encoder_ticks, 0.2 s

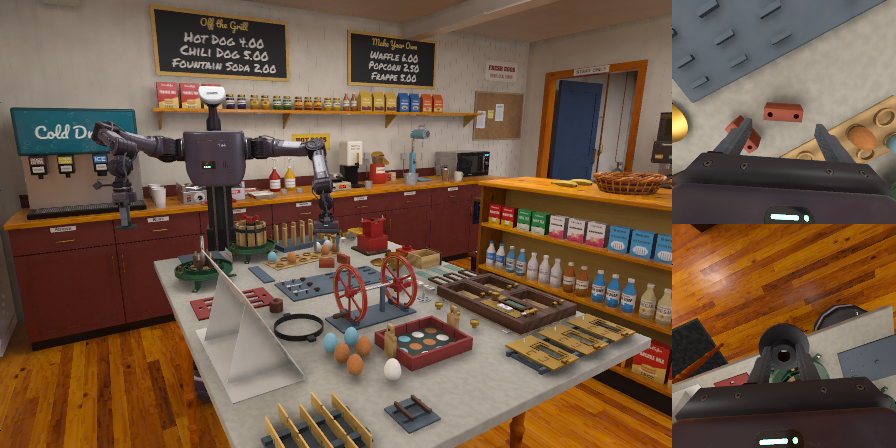R joints 116 49 -124 85 -77 17 -145, 538 -339 283, 0 0 -100, -100 3 0, 33. L joints 92 63 -126 76 -57 9 -90, 472 473 97, 0 -1 -100, -27 -96 1, 90. Torso joints 856. Base. Camera 2260 65 621, -95 24 -22, 25 97 -1
3363,2603,640,3011,1167,2247,397,33,3100,2763,617,2911,1396,2153,1023,90,856,0,0,2048

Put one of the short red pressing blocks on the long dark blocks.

3365,2604,640,3013,1166,2247,398,0,3053,2742,617,2881,1439,2154,1029,90,856,0,0,2048
